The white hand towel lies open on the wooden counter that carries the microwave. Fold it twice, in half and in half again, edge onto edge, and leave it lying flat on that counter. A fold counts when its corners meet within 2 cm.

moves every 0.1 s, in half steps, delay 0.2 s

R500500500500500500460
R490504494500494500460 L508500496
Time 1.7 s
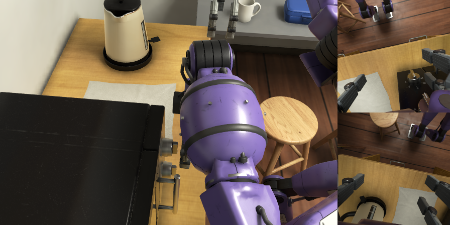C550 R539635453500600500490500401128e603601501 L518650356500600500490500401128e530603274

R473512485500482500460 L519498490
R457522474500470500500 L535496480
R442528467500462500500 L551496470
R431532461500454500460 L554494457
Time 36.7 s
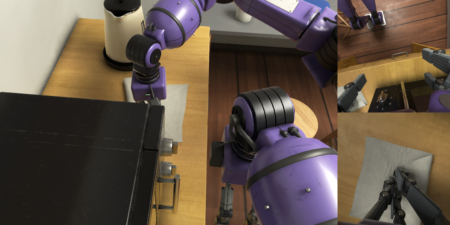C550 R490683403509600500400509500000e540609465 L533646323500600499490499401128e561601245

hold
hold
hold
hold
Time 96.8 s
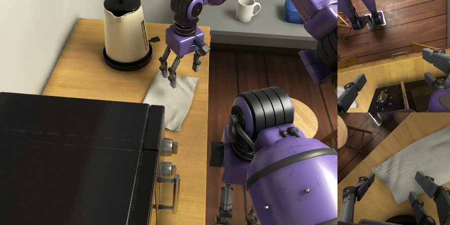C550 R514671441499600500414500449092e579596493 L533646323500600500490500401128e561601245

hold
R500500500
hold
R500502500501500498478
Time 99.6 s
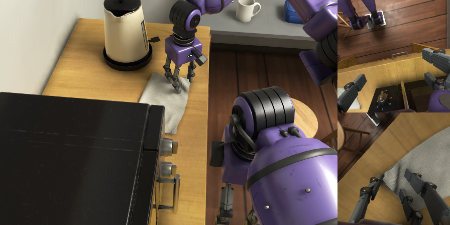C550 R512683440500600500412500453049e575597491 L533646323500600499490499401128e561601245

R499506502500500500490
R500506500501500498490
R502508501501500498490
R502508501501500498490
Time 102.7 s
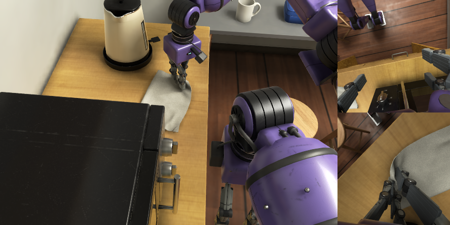C550 R510678439500600500416500446001e574596490 L533646323500600499490499401128e561601245

R477472468500466500500
R476482469500466500500
R476490469500466500500
R478496471500466500500
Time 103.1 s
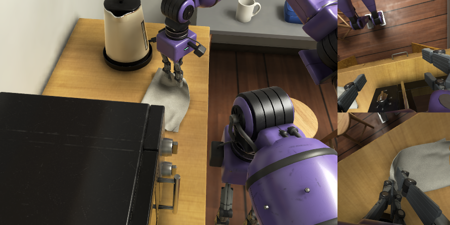C550 R505671432500600500432500427001e568593485 L533646323500600499490499401128e561601245

R479498469500466500500
R483498470500466500500e475492477
R488498471500466500500
R492498470499466502500
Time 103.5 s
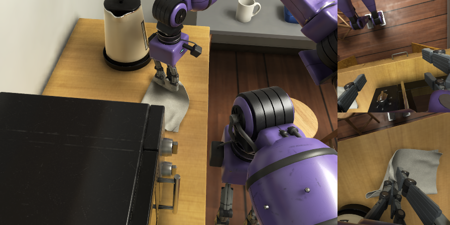C550 R500670425500600500454501411001e562592480 L533646323500600499490499401128e561601245

R496498471499466502500
R499498473500466500500
R502498473500466500500
R503502471500466500500
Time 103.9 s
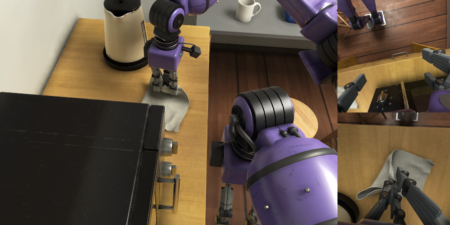C550 R499670419500600500478500402001e558592477 L533646323500600499490499401128e561601245

R505502473500468500500
R506504474500468500500e489494485
R505504475500470500500
R504502483500478500500
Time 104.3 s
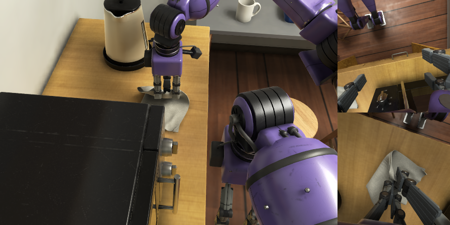C550 R500670413500600500504500400001e555592474 L533646323500600499490499401128e561601245

R503502490500486500500
R501502496
R500500497498498499500
R500500500
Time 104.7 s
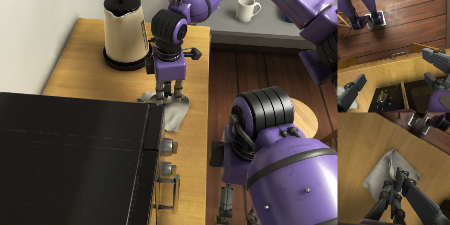C550 R501671410500600501516501401001e554592473 L533646323500600499490499401128e561601245

hold
hold
hold
R499502494500494500500
R497506487500488500500
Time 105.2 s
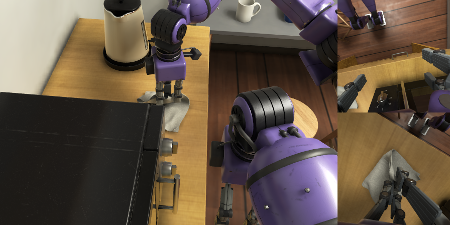C550 R501670410500600500516500401001e554592473 L533646323500600499490499401128e561601245

R495512478502478501500
R496518471502472501500
R502524470500470500500
R506528474499472502500
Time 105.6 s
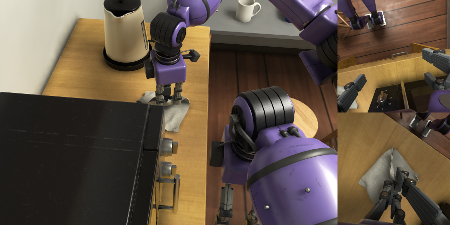C550 R500672406500600500529500404001e550593470 L533646323500600499490499401128e561601245

R505530481499480502500
R503528490500488500500e491506492
R502518494
hold
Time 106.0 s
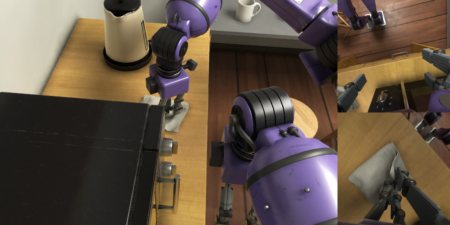C550 R501679401499600500545501411001e547596468 L533646323500600499490499401128e561601245

hold
hold
R499500502500500500533
R500500500
hold
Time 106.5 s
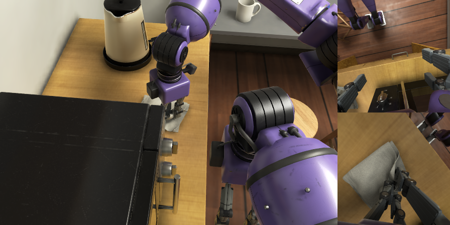C550 R501680401500600500547500412001e547596468 L533646323500600499490499401128e561601245

hold
hold
hold
hold
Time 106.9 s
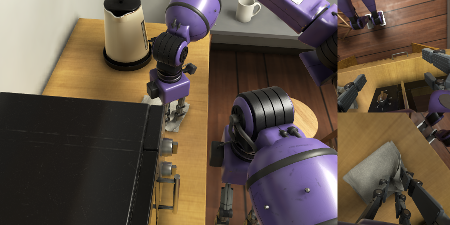C550 R501680401500600500547500411035e547596468 L533646323500600499490499401128e561601245

hold
R502500494
R510500482
R517498470
R522498461
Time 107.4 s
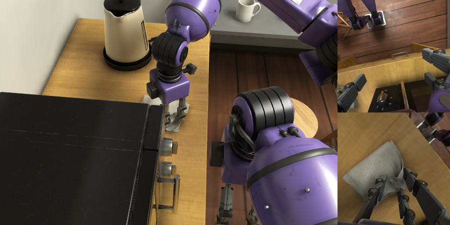C550 R502680400500600500546500411034e546596467 L533646323500600499490499401128e561601245

R523498457
R523498457
R522500458e486492473
R519504461e488490474
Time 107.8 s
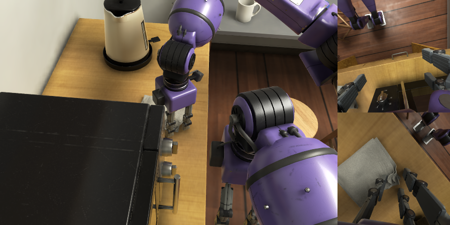C550 R506680391500600501546501411034e543595462 L533646323500600499490499401128e561601245

R515510473
R509516486
R504516495
hold
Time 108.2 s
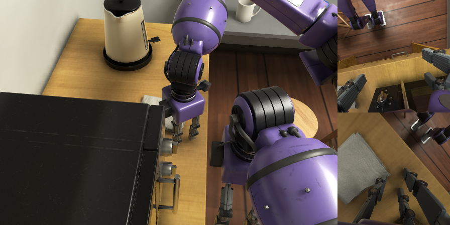C550 R510681384499600501546501411034e541594458 L533646323500600499490499401128e561601245

hold
hold
hold
R500486500498500499540
R499464502498500499540
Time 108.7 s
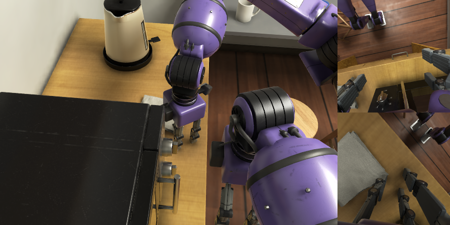C550 R510682384499600501547501411035e541594457 L533646323500600499490499401128e561601245

R499440510500500500540
R502424520500500500540e529468522
R504424539500500500540e540468536
R505434556500500500540e545478546
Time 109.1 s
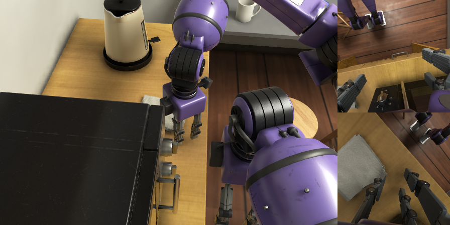C550 R510673385500600500547500411057e545590460 L533646323500600500490500401128e561601245

R506452552500500500540e538488539
R503470537500500500540e525496526
R500486516501500498534e511498512
R499496504e503498503
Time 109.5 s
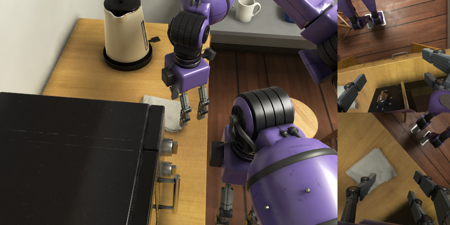C550 R512659395499600500547500411103e553586469 L533646323500600500490500401128e561601245

hold
hold
R516502506
R534504513500502500500
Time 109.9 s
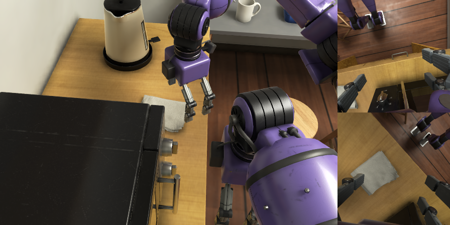C550 R511658397500600500547500412128e554586469 L533646323500600499490499401128e561601245

R556506521500504500500
R571508528500506500500
R578508531500506500500e548500543
R577508530500506500500e549502541
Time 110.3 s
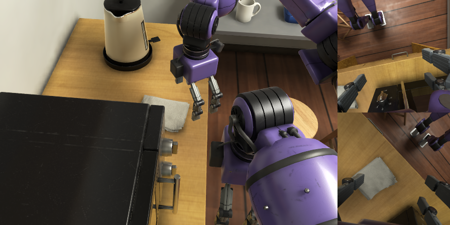C550 R521660400500600500545500411128e560587476 L533646323500600500490500401128e561601245

R559508523e540504533
R541506516500502497500
R522502508
hold
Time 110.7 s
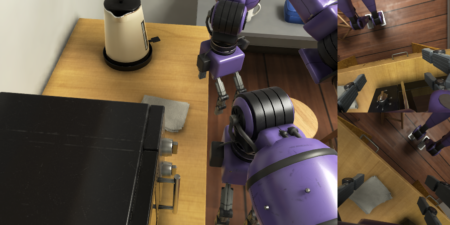C550 R535661406499600500542500409128e569588483 L533646323500600500490500401128e561601245

hold
hold
L523506514
L543510526
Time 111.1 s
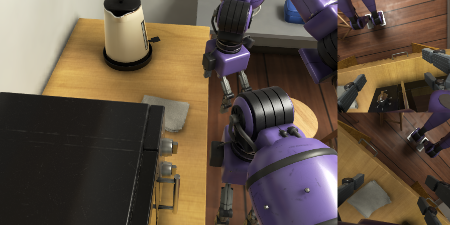C550 R537661407500600500541500409128e570588484 L533646323500600499490499401128e561601245

L551510532
L547510531
L527506517
L509502505
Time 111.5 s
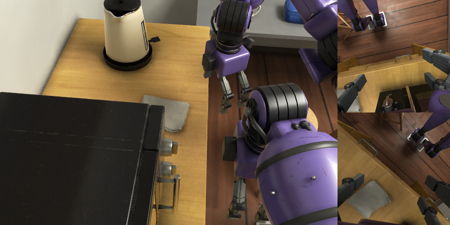C550 R537661406500600500541500409128e569588484 L542648328499600499490499401128e558600247

hold
hold
R491502498500516500474 L500500500
R480502496500530500500
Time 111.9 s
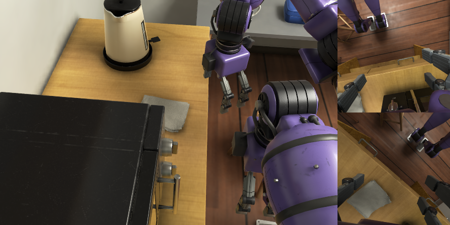C550 R537661406500600500541500409128e569588484 L545649330500600499490499401128e557600247

R472500493500538500500e479510490
R469500490500544500500
R464502490500552500500
R459502489500558500500
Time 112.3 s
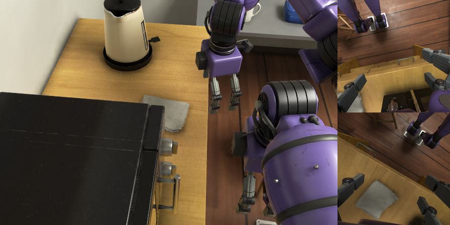C550 R532661405500600500514500401118e565589481 L545649330500600499490499401128e557600247

R458500488500560500500
R458500488502560501500e481488479
R458502488500560503500e481488476
R459500487499560502500e482490477
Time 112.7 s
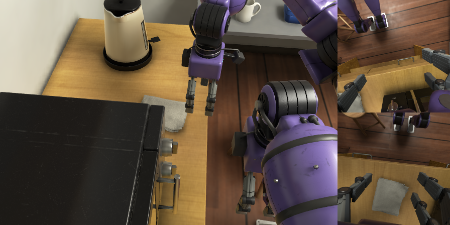C550 R522662403501600500468501405102e560587477 L545649330500600499490499401128e557600247

R459502489500560500500
R459502489500560500500
R458500488499562502500
R458500488500562503500
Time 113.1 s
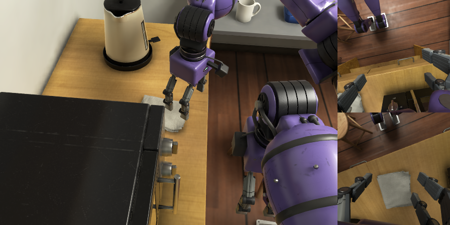C550 R513662400501600500429501430102e556586471 L545649330500600499490499401128e557600247

R459502487502560501500e482488469
R459502487500560500500e483488470
R458500488499560502500e483492473
R459500489499560502500e483494473
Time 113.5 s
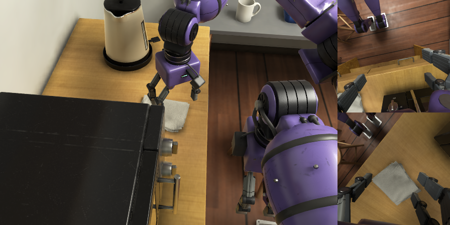C550 R504662397501600500404501471102e551584465 L545649330500600499490499401128e557600248

R464502490500554500500
R468502491500546500500
R472502493502540501500
R478500495500532503500
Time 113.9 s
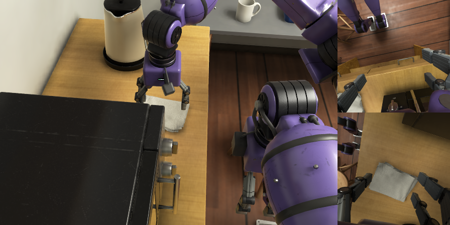C550 R495663395501600500401501512102e547584459 L545649330500600499490499401128e557600247

R488498495499518502500
hold
R500500500
hold
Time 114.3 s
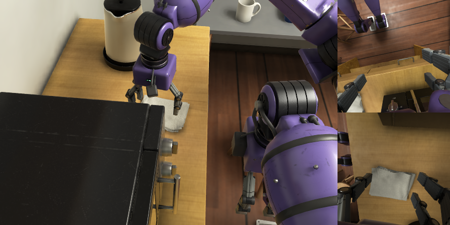C550 R492663394500600500404500528102e546584457 L545649330500600499490499401128e557600247

R500502500500500500495
R498514499
R495530496502500501500
R494546495502500504500e489510491
R494556492502502504500e488512490
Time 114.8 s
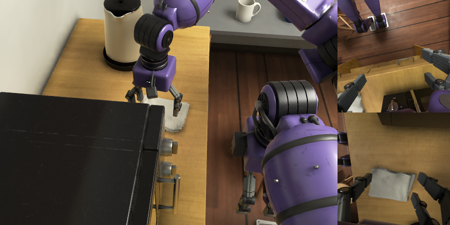C550 R492666394500600500404500528098e545585456 L545649330500600499490499401128e558600247

R495556493500502503500e483518489
R495552496
R498542499
R500532500
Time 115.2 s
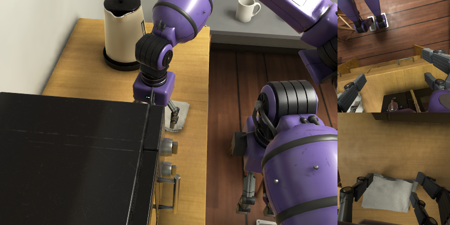C550 R491678393498600501404498529097e542588454 L545649330500600499490499401128e558600247

R500524500
R500522500
R500514500
hold
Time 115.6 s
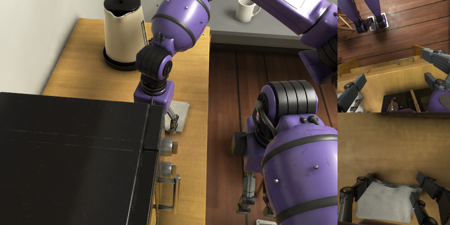C550 R491684392498600501404498529098e540591454 L545649330500600499490499401128e558600247

hold
hold
hold
R499498502
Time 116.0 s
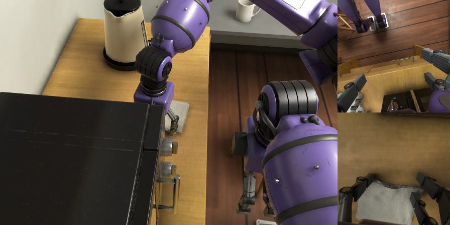C550 R491684392499600501404499529098e540592454 L545649330500600499490499401128e558600247

R497492500
R494492498
R494498495
R495506496
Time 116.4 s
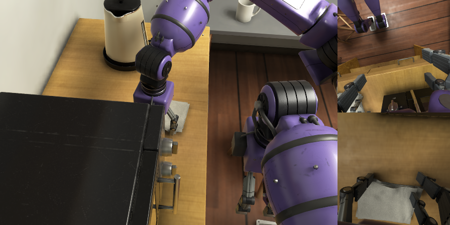C550 R490683392498600501404498529097e540591454 L545649330500600499490499401128e558600247

R498512499
R500510500
hold
hold
